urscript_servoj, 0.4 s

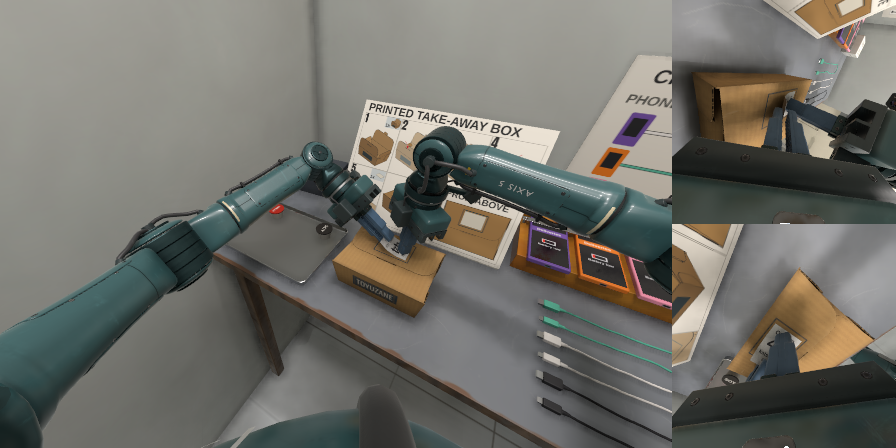R joints 83 25 -81 87 -97 90 -55, 506 -72 82, 4 7 -100, -89 -45 -7, 0. L joints 66 12 -57 55 109 -87 12, 523 -31 92, -34 -74 -58, -22 -53 82, 7. Torso joints 324. Base. Head 8 40. Camera 113 12 461, 76 11 -64, 14 -99 0
servoj([1.4434, 0.4295, -1.4198, 1.5132, -1.6880, 1.5787, -0.9668]) # right
rq_move(255) # right
servoj([1.1571, 0.2060, -0.9918, 0.9558, 1.8971, -1.5109, 0.2159]) # left
rq_move(239) # left
set_torso([0.324])
set_base([0.000, 0.000, 0.0000])
set_head([0.1407, 0.7005])

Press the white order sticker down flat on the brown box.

servoj([1.4412, 0.4250, -1.4276, 1.5076, -1.6923, 1.5834, -0.9619]) # right
rq_move(254) # right
servoj([1.1692, 0.2221, -0.9807, 0.9503, 1.9049, -1.5333, 0.2150]) # left
rq_move(236) # left
set_base([0.000, 0.000, -0.0001])
set_head([0.1435, 0.7004])
